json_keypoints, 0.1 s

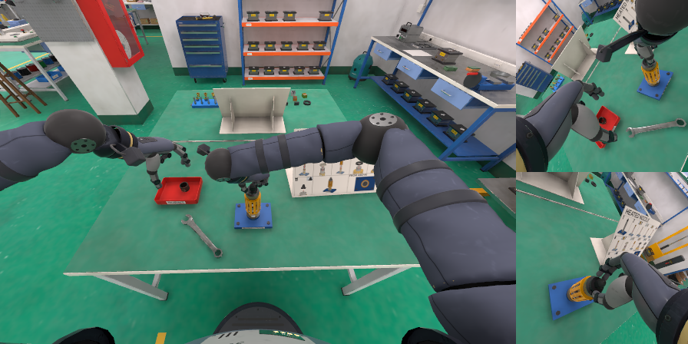R 496 23 205, 1 0 -100, 75 -66 0, 30, tips 15 25 124, 24 70 126, 6 69 125, -10 41 65, -21 40 59. L 466 240 309, 0 0 -100, -87 49 0, 80, tips 15 1 125, 24 -94 126, 6 -94 125, -10 -41 67, -21 -39 60. Base. Head 0 48. Camera 129 1 685, 67 0 -74, 0 -100 0
{"right": {"points": [495.3, 23.1, 325.4, 477.3, 39.4, 205.3, 514.7, 6.7, 205.5], "thumb": [14.7, 24.7, 124.0], "index": [24.2, 69.6, 125.6], "middle": [6.3, 69.3, 125.1], "ring": [-10.2, 41.0, 65.0], "little": [-21.3, 39.6, 59.1]}, "left": {"points": [466.1, 240.1, 428.8, 422.1, 265.0, 308.9, 509.5, 215.3, 308.7], "thumb": [15.3, 1.2, 124.5], "index": [24.2, -94.2, 125.8], "middle": [6.4, -94.4, 125.2], "ring": [-9.7, -40.5, 66.5], "little": [-21.0, -38.7, 59.9]}, "base": [0.0, 0.0, 0.000], "head": [0.001, 0.837]}

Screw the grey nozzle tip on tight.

{"right": {"points": [495.5, 22.0, 326.3, 472.0, 28.6, 206.2, 520.3, 15.9, 206.4], "thumb": [14.8, 24.7, 124.0], "index": [24.1, 69.8, 125.2], "middle": [6.3, 69.3, 124.8], "ring": [-10.2, 40.0, 65.6], "little": [-20.8, 38.9, 59.4]}, "left": {"points": [465.8, 239.2, 429.1, 421.9, 264.1, 309.2, 509.3, 214.5, 309.0], "thumb": [15.4, 1.1, 124.6], "index": [24.2, -94.4, 125.8], "middle": [6.3, -94.5, 125.2], "ring": [-9.7, -40.6, 66.6], "little": [-21.2, -39.1, 59.5]}}
